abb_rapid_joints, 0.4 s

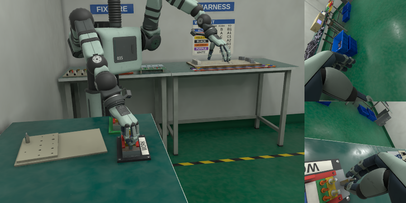R joints 119 23 -3 74 -7 -9 -21, 640 -365 58, 0 1 -100, 100 0 0, 4, tips 10 30 104, 20 48 105, 5 46 104, -8 34 52. L joints 157 -15 -38 121 -40 -6 -5, 481 289 235, 0 0 -100, -100 0 0, 81, tips 13 10 103, 18 -89 104, 3 -89 105, -11 -90 102. Torso joints 687. Base. Camera 1299 -836 416, -73 63 -27, 66 75 -3
T_ROB_R: MoveAbsJ [119.5,22.8,-3.3,74.1,-6.6,-8.8,-20.9], vmax, fine, tool0;
T_ROB_R: g_MoveTo 4.0;
T_ROB_R: Set_thumb [10.5,30.3,104.2];
T_ROB_R: Set_index [19.9,47.8,105.3];
T_ROB_R: Set_middle [5.1,46.0,104.5];
T_ROB_R: Set_ring [-8.3,33.8,51.6];
T_ROB_L: MoveAbsJ [157.0,-14.6,-38.5,120.7,-39.9,-6.2,-5.3], vmax, fine, tool0;
T_ROB_L: g_MoveTo 80.6;
T_ROB_L: Set_thumb [12.6,10.3,103.3];
T_ROB_L: Set_index [17.7,-89.0,104.3];
T_ROB_L: Set_middle [3.4,-89.5,105.3];
T_ROB_L: Set_ring [-10.5,-90.1,102.1];
Set_torso [686.6];
Set_base [0.0,0.0,0.0];

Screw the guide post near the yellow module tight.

T_ROB_R: MoveAbsJ [114.2,8.4,5.6,67.5,36.0,-14.5,27.7], vmax, fine, tool0;
T_ROB_R: g_MoveTo 0.0;
T_ROB_R: Set_thumb [15.2,45.5,98.4];
T_ROB_R: Set_index [18.3,39.4,102.3];
T_ROB_R: Set_middle [4.9,40.5,101.7];
T_ROB_R: Set_ring [-8.3,33.8,49.6];
T_ROB_L: MoveAbsJ [157.1,-14.6,-38.5,120.7,-39.9,-6.4,-5.2], vmax, fine, tool0;
